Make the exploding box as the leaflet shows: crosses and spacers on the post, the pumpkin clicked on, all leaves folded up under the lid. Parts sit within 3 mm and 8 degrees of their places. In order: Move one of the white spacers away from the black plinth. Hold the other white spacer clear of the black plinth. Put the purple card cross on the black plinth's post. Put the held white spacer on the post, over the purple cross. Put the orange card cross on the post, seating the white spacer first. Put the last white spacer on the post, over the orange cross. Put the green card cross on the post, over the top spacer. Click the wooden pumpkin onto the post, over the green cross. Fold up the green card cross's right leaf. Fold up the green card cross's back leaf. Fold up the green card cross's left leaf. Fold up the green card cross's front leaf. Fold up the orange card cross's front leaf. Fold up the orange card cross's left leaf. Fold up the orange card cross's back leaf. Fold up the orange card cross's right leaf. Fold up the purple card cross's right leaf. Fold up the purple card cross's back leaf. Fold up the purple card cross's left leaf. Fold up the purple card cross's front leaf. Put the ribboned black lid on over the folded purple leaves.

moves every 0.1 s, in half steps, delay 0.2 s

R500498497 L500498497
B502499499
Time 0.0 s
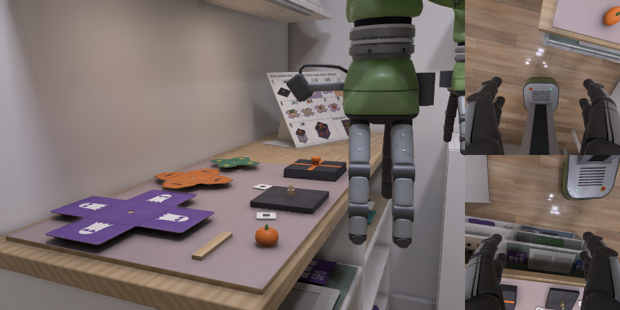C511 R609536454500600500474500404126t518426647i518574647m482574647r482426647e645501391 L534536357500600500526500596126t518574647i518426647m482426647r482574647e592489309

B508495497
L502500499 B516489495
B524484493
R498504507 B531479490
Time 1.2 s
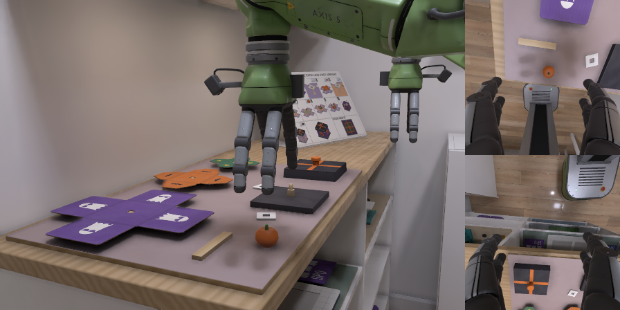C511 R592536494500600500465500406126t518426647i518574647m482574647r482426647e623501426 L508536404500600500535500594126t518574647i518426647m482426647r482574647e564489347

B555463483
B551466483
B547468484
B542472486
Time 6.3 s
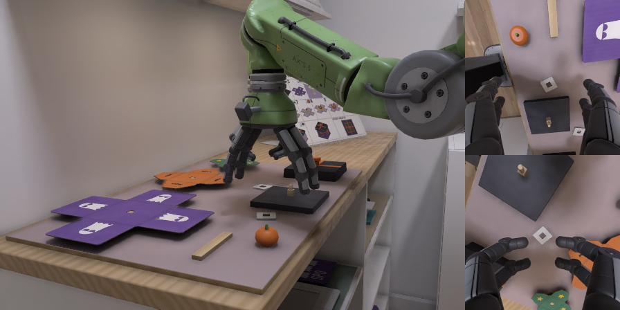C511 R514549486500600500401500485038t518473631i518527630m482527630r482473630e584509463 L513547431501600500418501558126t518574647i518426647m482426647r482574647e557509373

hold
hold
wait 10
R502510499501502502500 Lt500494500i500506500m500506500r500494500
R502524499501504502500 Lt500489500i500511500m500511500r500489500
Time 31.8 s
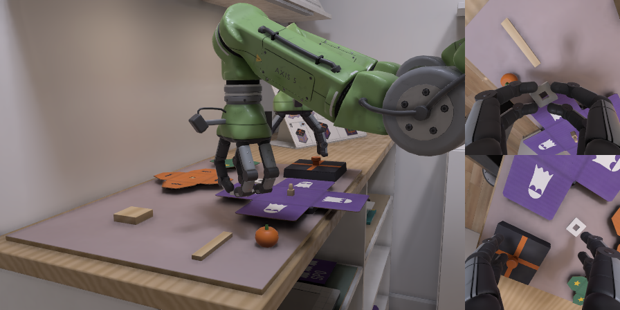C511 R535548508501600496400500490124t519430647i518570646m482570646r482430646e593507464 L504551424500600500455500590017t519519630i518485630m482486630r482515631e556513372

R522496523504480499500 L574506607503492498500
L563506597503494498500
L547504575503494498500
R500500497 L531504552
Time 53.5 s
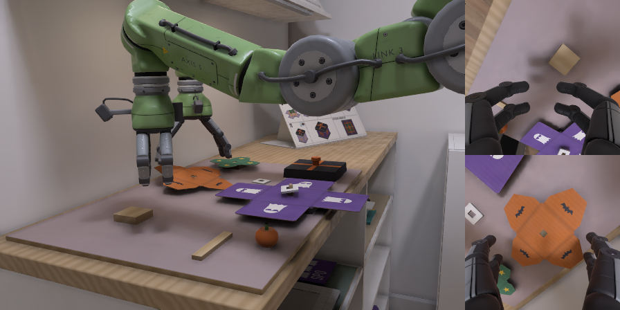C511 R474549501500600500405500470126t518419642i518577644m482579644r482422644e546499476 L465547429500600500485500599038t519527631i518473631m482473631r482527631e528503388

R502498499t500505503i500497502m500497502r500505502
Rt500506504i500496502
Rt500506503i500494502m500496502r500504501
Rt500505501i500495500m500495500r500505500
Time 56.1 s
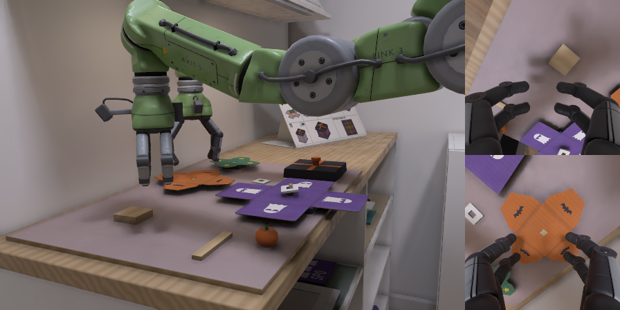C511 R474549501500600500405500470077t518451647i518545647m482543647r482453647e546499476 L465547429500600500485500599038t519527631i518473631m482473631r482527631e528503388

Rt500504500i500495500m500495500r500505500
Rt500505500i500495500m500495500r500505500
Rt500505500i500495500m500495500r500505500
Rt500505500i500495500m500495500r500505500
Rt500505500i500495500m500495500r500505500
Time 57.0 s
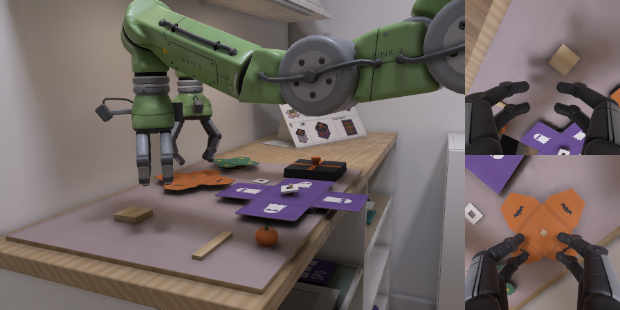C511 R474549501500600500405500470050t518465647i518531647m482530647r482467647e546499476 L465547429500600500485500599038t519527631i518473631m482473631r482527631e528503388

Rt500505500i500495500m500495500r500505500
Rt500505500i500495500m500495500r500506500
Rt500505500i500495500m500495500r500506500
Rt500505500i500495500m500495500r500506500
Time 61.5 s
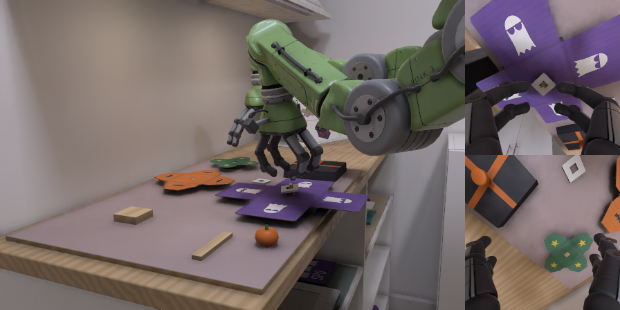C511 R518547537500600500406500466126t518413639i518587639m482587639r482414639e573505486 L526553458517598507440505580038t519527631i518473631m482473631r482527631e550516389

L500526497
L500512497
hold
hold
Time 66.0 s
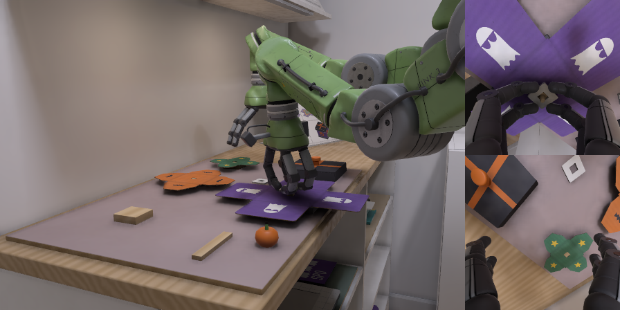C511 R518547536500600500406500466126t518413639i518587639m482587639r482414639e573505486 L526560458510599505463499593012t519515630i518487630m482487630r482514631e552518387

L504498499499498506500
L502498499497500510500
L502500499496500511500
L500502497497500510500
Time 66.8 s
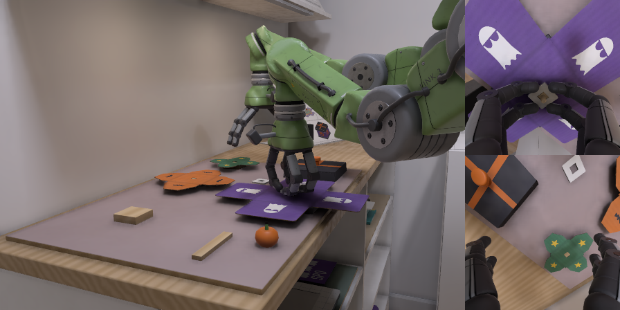C511 R518547536500600500406500466126t518413639i518587639m482587639r482414639e573505486 L526561458503600503463499593012t519515630i518487630m482487630r482514631e553518387

L500504497
hold
hold
R495498494 Li500503500m500504498r500495498
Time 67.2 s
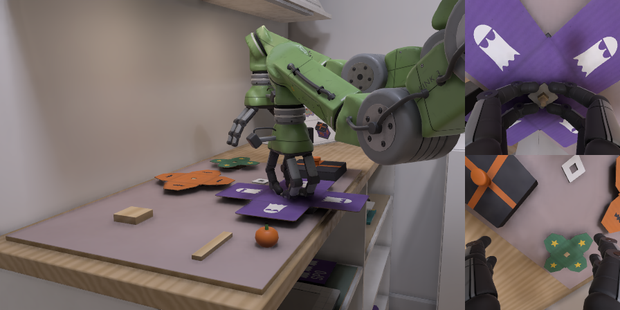C511 R518547536500600500406500466126t518413639i518587639m482587639r482414639e573505486 L526563458503600503463498593012t519515630i518487630m482487630r482514631e553519387

R490498487 Lt500499500i500501500m500501500r500498500
R488500487 Lt500501500i500499500m500499500r500501500
R488500487 Lt500502500i500498500m500498500r500501500
R484498482 Lt500503500i500498500m500498500r500502500
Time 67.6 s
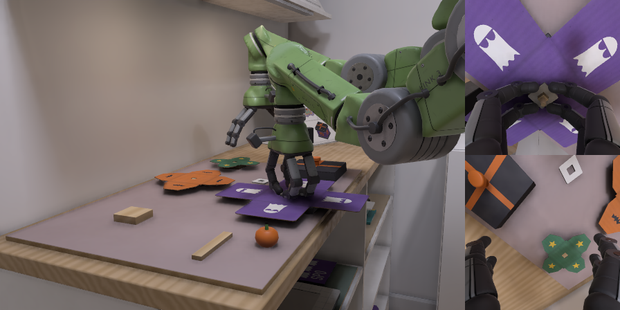C511 R517547535500600500406500466126t518413639i518587639m482587639r482414639e572505486 L526563458503600503463498593012t519515630i518487630m482487631r482514631e553519387

R479498478 L502498499t500503500i500497500m500497500r500503500
R474498475 L500486497t500507501i500492501m500492500r500508500
R471500472 L500470497t500511501i500485500m500488499r500513499
R469500468 L499450496t500508501i500488500m500490500r500510499
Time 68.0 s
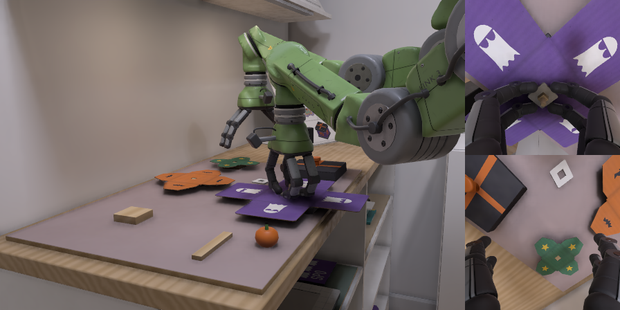C511 R513547532500600500406500466126t518413639i518587639m482587639r482414639e570505485 L526562458503600503463499593018t519519630i518485630m482484631r482517631e553519387

R468500467 L491438492500502500500i500494500r500505499
R463500465 L459448466498506501500r500501500
R461500462 L423466441498510501500t500499499
R457500460e486502495 L398482422498514501500e484464475
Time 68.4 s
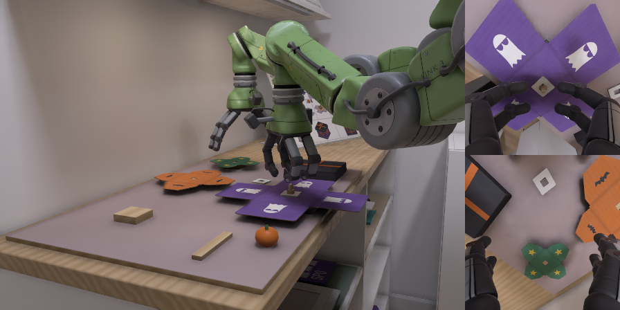C511 R506548526500600500406500466126t518413639i518587639m482587639r482414639e567505483 L524552456502600503464498593039t519528631i518473630m482474631r482527630e553514388

R457500460e474496489 L389490416497516502500e491476484
R458500461 L388494414497516502500
R461502462 L391496415497514502500
R460500460 L398492422497514502500
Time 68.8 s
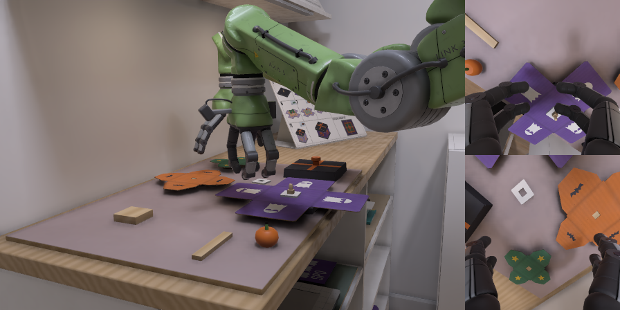C511 R496548518500600500406500466126t518413639i518587639m482587639r482414639e562505481 L503548440502600502474499597038t519527630i518473630m482473631r482527630e550508383

R460500460 L412494433498512504500
R462500463 L435496451498510504500
R465500467 L458496467
R467500470 L480496483
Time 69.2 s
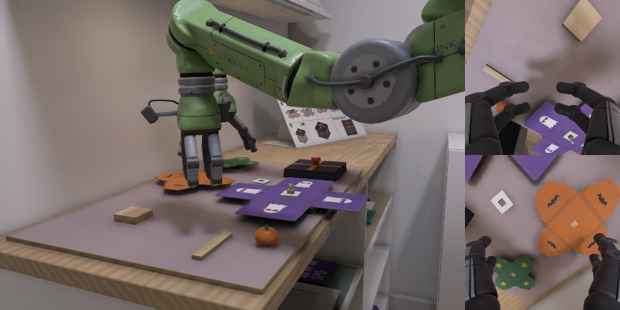C511 R487549510500600500406500466126t518413639i518587639m482587639r482414639e556504478 L482547425501600501483499599038t519527630i518473630m482473631r482527630e543505381

R471500472 L495498494
R474500472
R475500476
R481500482
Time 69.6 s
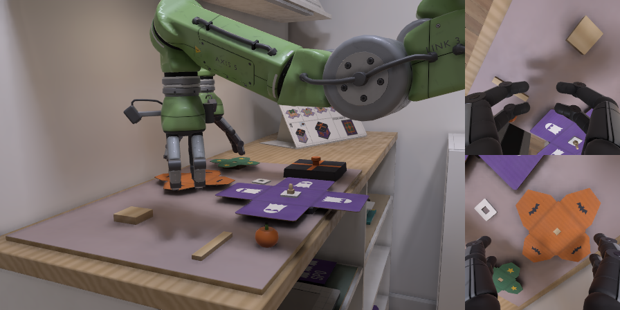C511 R480549503500600500406500466126t518413639i518587639m482587639r482414639e551503477 L478547422501600500485500599038t519527630i518473630m482473631r482527630e540504381

R489498488
R493498490 L502498499500502500500
R494498492
R497498492
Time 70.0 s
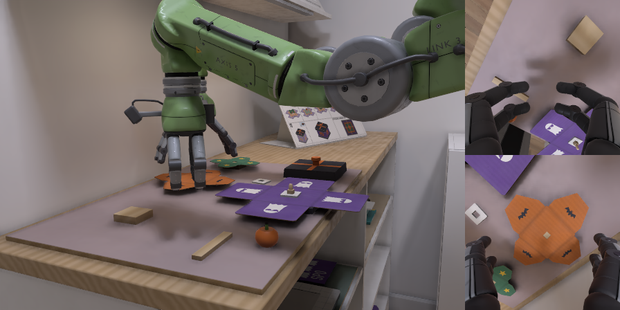C511 R476549500500600500406500466126t518413639i518587639m482587639r482414639e548501475 L478547422500600500485500599038t519527630i518473630m482473631r482527630e541504381

R498498494
R499500496
R498498497
hold
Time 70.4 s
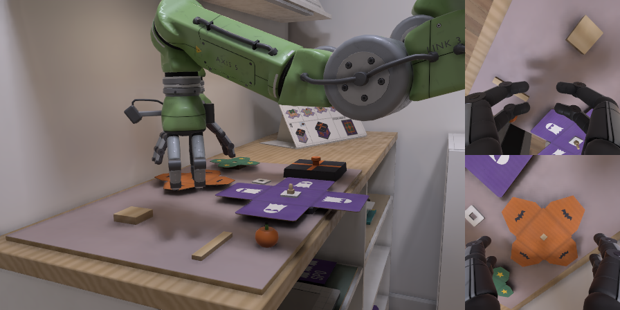C511 R475549499500600500406500466126t518413639i518587639m482587639r482414639e547501475 L478547422501600500485500599038t519527630i518473630m482473631r482527630e541504381

hold
R502500499
hold
hold
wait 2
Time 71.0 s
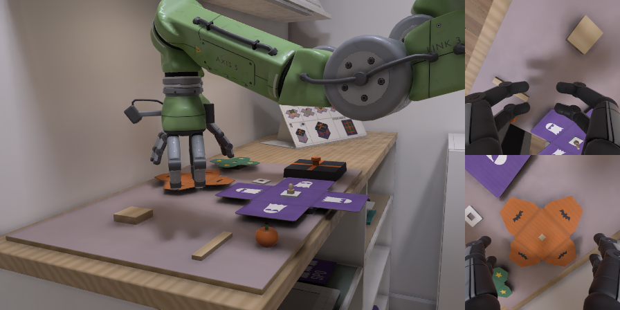C511 R474549498500600500406500466126t518413639i518587639m482587639r482414639e547501475 L478547422501600500485500599038t519527630i518473630m482473631r482527630e540504381

hold
L503498500
R504498499 L504498502
hold
R503498500
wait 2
R503512500
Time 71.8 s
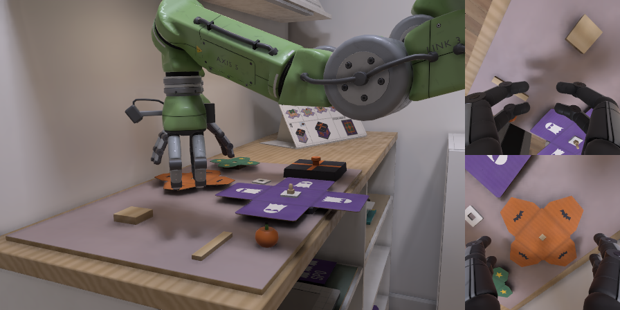C511 R474549499500600500406500466126t518413639i518587639m482587639r482414639e547501475 L478547422500600500485500599038t519527630i518473630m482473631r482527630e541504381

R503528500
R504544499502502499500
R502548499
R502542499
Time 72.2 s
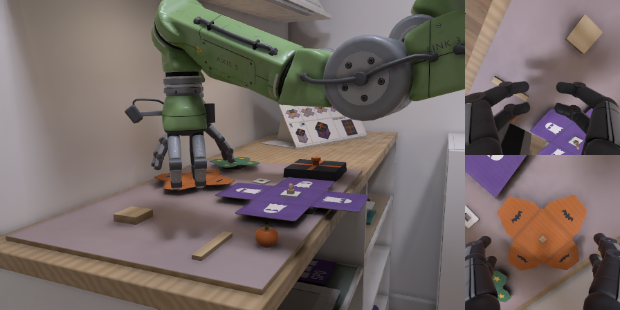C511 R474554499500600500406500467126t518413639i518587639m482587639r482414639e547502475 L478547422501600500485500599038t519527630i518473630m482473631r482527630e541504381

R502530499
R503516498
hold
hold
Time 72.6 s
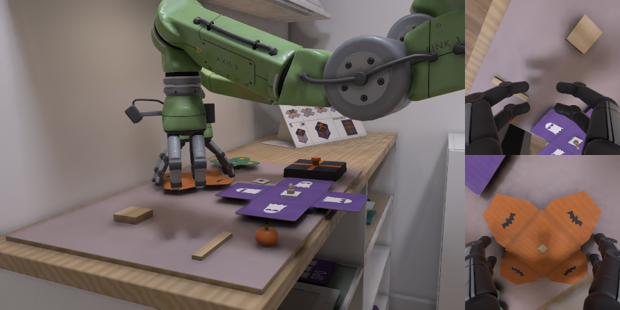C511 R474562499501600500406501467126t518413639i518587639m482587639r482414639e547505474 L478547422501600500485500599038t519527630i518473630m482473631r482527630e541504381

Rt500504503i500497502m500496503r500502502
Rt500507504i500495503m500493504r500504503
Rt500506504i500495503m500493504r500504503
Rt500504503i500496503m500493504r500506504
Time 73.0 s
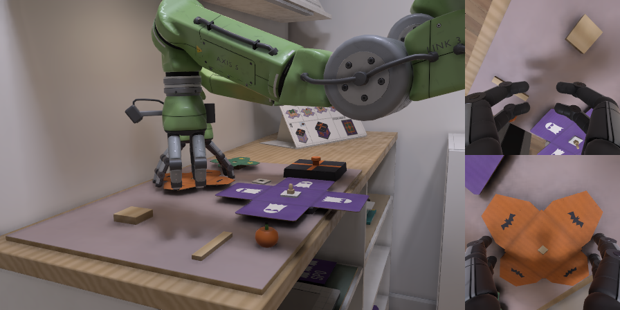C511 R474562498500600500406500467126t518415640i518585640m482585640r482414639e548506474 L478547422501600500485500599038t519527630i518473630m482473631r482527630e541504381

Ri500496503m500495503r500505503
Rt500499499i500499500m500498501r500502501
Rt500500499i500498500m500498501r500502501
Ri500499500
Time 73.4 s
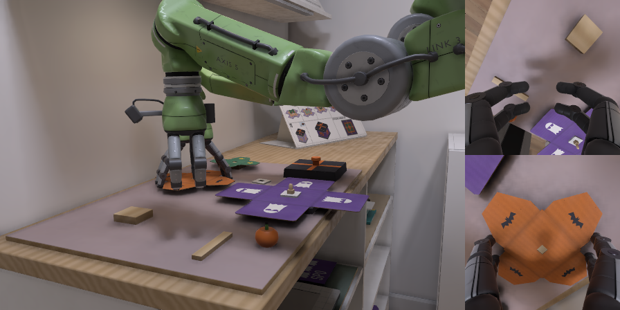C511 R474562498500600500406500467126t518419643i518582642m482580644r482418642e548506474 L478547422501600500485500599038t519527630i518473630m482473631r482527630e541504381

Rm500497501r500503501
Ri500499501
Ri500498501
R503496500
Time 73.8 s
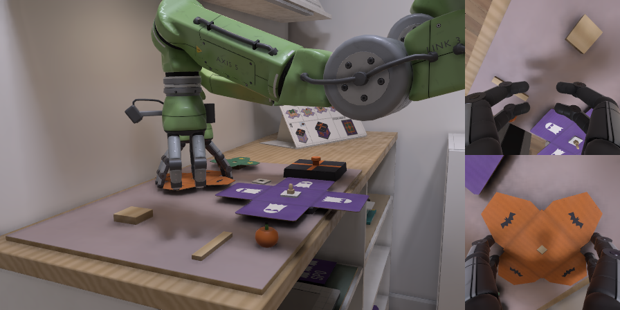C511 R474562498500600500406500467126t518419642i518582642m482580643r482418642e548506474 L478547422501600500485500599038t519527630i518473630m482473631r482527630e541504381

R503488500
R502478499m500498501
R502462499
R502450499
R503448500
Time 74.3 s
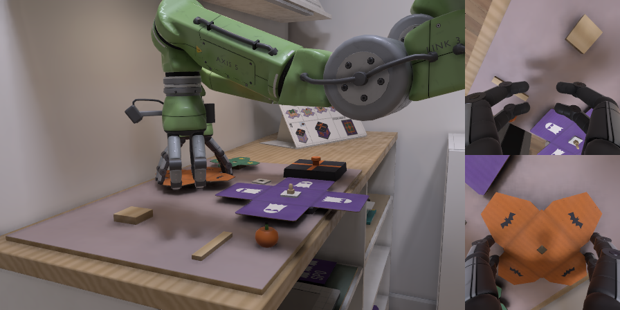C511 R474559499500600500406500467126t518419642i518581642m482580643r482418642e548505474 L478547422501600500485500599038t519527630i518473630m482473631r482527630e541504381

R503458500i500499500
R502476499
R502490499
hold
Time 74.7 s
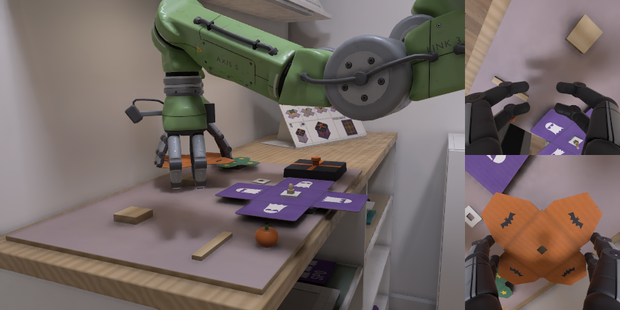C511 R474550499500600501406500467126t518419642i518582642m482580643r482418642e547502474 L478547422501600500485500599038t519527630i518473630m482473631r482527630e541504381

Ri500499501
R503498498
R513498490
R527500480
R548504464
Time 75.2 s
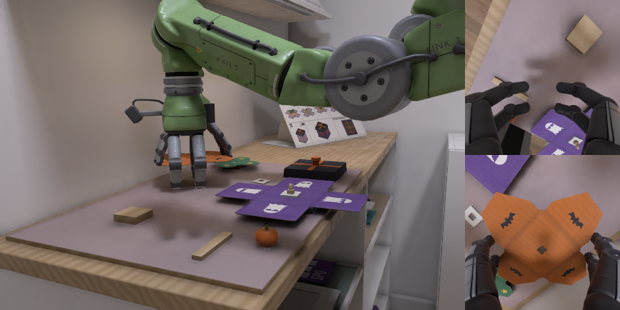C511 R474549499500600500406500467126t518419642i518582642m482580643r482418642e547501475 L478547422501600500485500599038t519527630i518473630m482473631r482527630e541504381

R564504449
R582506436
R595506426500498500500
R600508420
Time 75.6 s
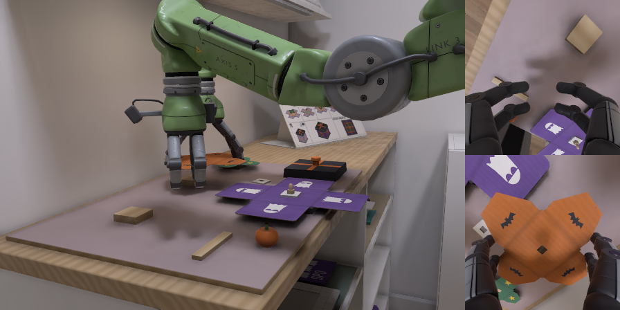C511 R483550492500600501406500467126t518419642i518582642m482580643r482418642e555507470 L478547422501600500485500599038t519527630i518473630m482473631r482527630e541504381

R601508418
R601508421
R598508424
R585508431
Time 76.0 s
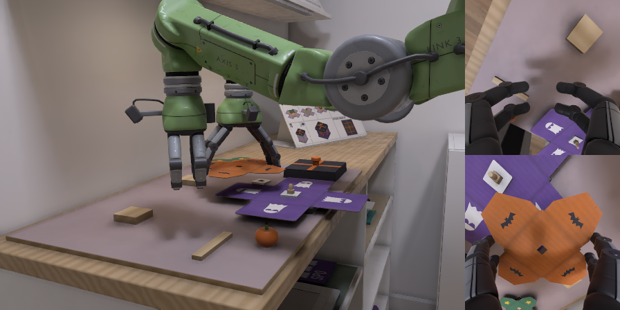C511 R503551475498600501406499466126t518419642i518582642m482580643r482418642e576515461 L479547422501600500485500599038t519527630i518473630m482473631r482527630e540504381

R574508442500498497500
R553506457
R536504471
R519508486 L500500500
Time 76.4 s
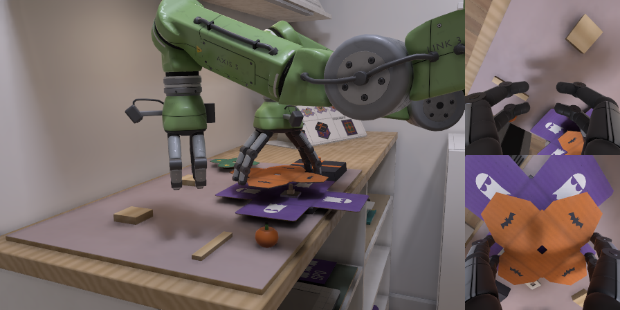C511 R521553461498600502406499466126t518419642i518582642m482580643r482418642e594518456 L479547422501600500485500599038t519527630i518473630m482473631r482527630e540504381

R508512494
R502510499
R502506499
R503504500
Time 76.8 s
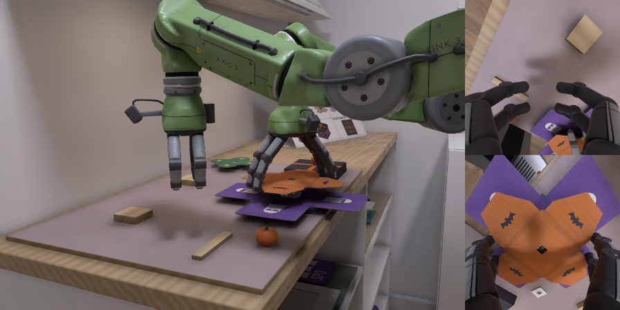C511 R526554457499600502406500465126t518419642i518582642m482580643r482418642e598519455 L478547422501600500485500599038t519527630i518473630m482473631r482527630e540504381

hold
hold
hold
hold
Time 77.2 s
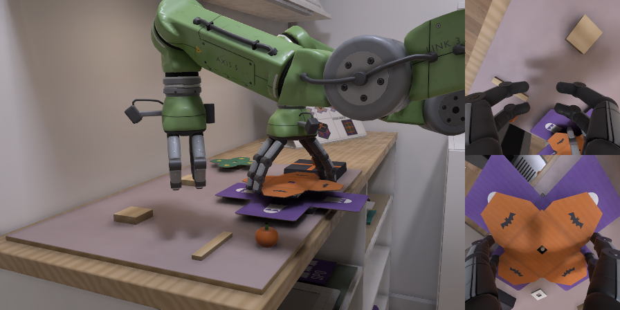C511 R526555457499600501406500465126t518419642i518582642m482580643r482418642e598520455 L478547422500600500485500599038t519527630i518473630m482473631r482527630e540504381

R500502500503500500500
R499506498506500501500
R500508497507500502500
R503510498508500504500e509506498
R503510498508500504500e512502499
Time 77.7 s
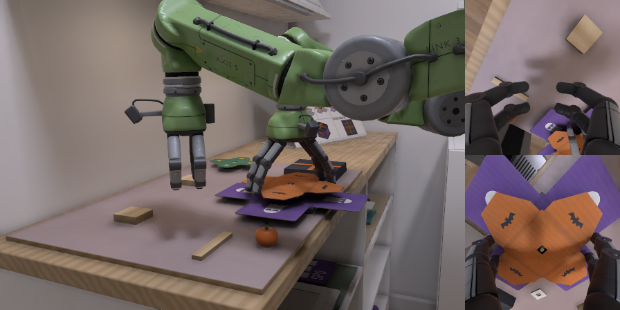C511 R526556457499600504406501465126t518419642i518582642m482580643r482418642e598521455 L478547422501600500485500599038t519527630i518473630m482473631r482527630e540504381

R503508498507500502500e509502498
R502508499e504502499
R500506500e503500500
R501502502e503498500
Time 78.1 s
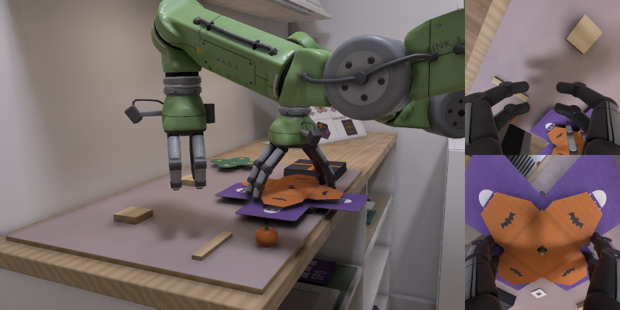C511 R526559457497600509406501466126t518419642i518582642m482580643r482418642e600522455 L478547422500600500485500599038t519527630i518473630m482473631r482527630e540504381

R501500504e501500502
R501500504e500500500
R500500503e500500500
R501500502494500499500e497500500
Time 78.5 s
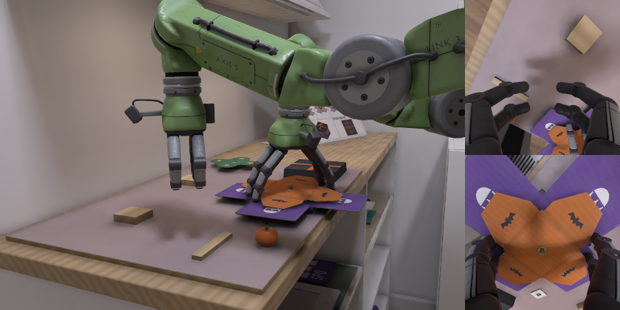C511 R526559458497600509406501465126t518419642i518582642m482580643r482418642e600521455 L478547422500600500485500599038t519527630i518473630m482473631r482527630e540504381

R502500499490500497500e496498501
R502502499490502497500
R502502499493500498500
R502500499496500498500
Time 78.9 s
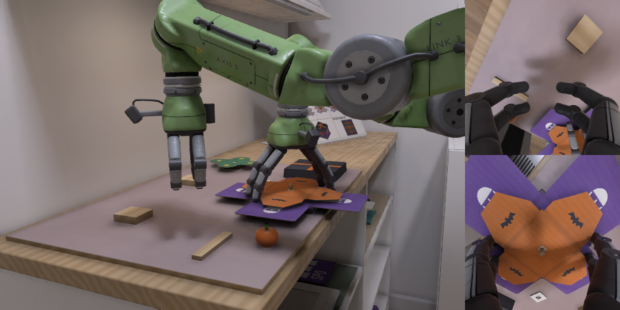C511 R526559458498600505406500466126t518419642i518582642m482580643r482418642e600521455 L478547422501600500485500599038t519527630i518473630m482473631r482527630e540504381

R503500500
hold
R502500499
hold
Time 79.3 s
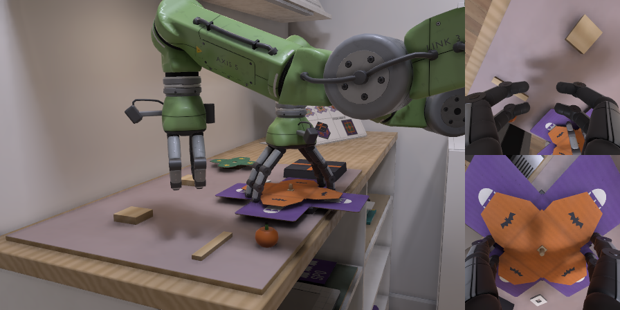C511 R526560458499600502406500466126t518419642i518582642m482580643r482418642e599521455 L478547422500600500485500599038t519527630i518473630m482473631r482527630e540504381

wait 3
Rt500499500i500499500m500498500r500502501 L503498508
Rt500497498i500502498m500503498r500499499 L505498514
Rt500494496i500506496m500507495r500495496 L506500518
R502498499t500494496i500507496m500508495r500494496 L506500521
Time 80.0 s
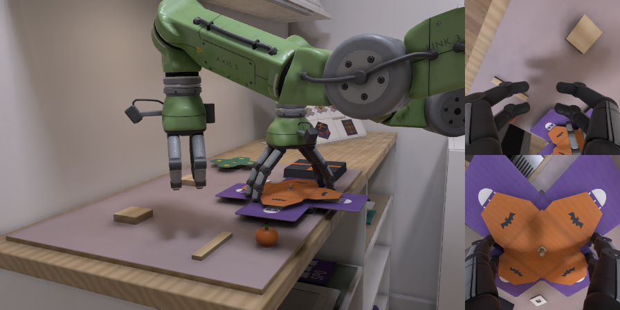C511 R526560458499600502406500466126t518418642i518582642m482580643r482418642e599521455 L478547423501600500485500599038t519527630i518473630m482473631r482527630e540504381

R502486499i500505497 L507500530
R503472500t500498498r500497498 L511500537
R504456505t500499499 L513498543
R504448515m500501499 L512498546
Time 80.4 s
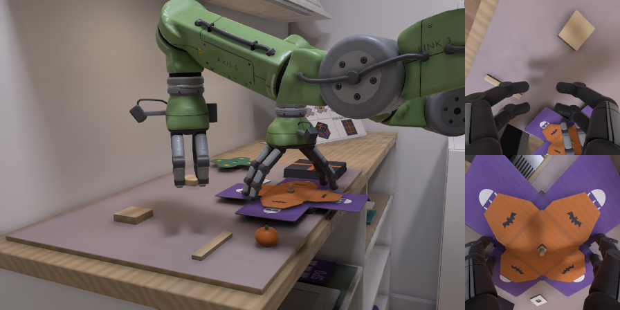C511 R526559458500600502406500466126t518412638i518588638m482587638r482412638e599520455 L479547428501600500485500599038t519527630i518473630m482473631r482527630e539504384

R505462554 L513500550
R509482596 L514500555
R513496620497500500500 L515500559
R516498631 L515500564
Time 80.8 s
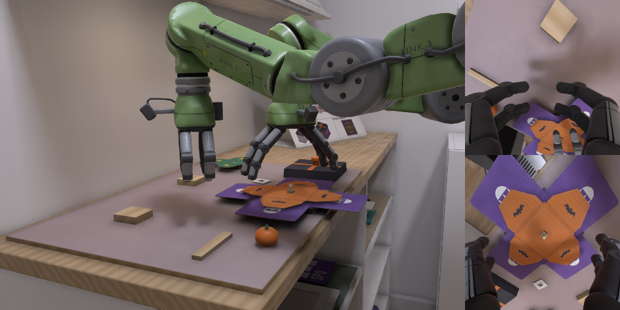C511 R526550463499600502406500466126t518411637i518589637m482589637r482411637e598514456 L482547438501600500485501599038t519527630i518473630m482473631r482527630e537504389

R521498634500502500500 L517500562
R529496631 L520500560
R541496627 L523502558
R551494624 L523500558
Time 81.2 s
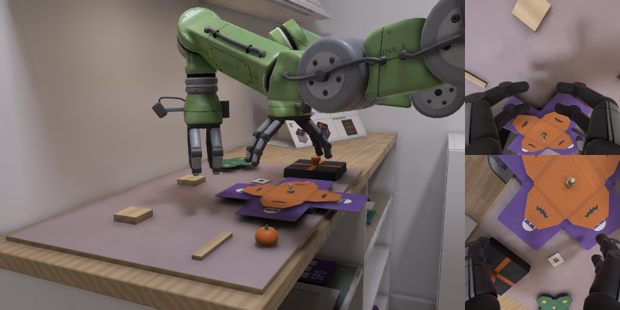C511 R529549489500600499406499466126t518411637i518589637m482589637r482411637e596512460 L485548451501600499485501599038t519527630i518473630m482473631r482527630e535503396

R559492618 L525500556
R564492615502502499500 L529500556
R562492601 L532500556
R555492586 L531500554
